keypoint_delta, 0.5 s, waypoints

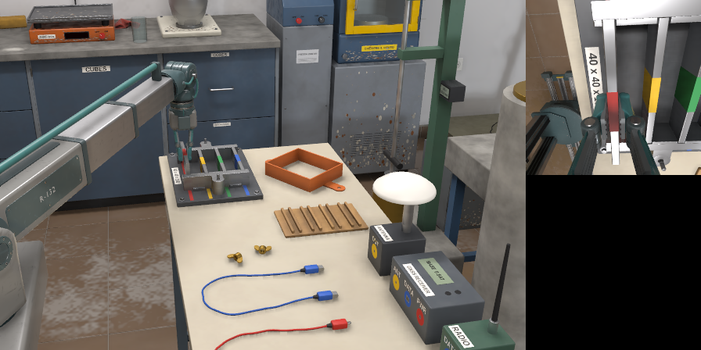R -217 726 1677, 0 100 -2, 98 0 21, 10. Base. Camera 804, 0 43 90, 100 0 0

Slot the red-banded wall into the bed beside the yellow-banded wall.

R500530495486499504514500510 B500501500
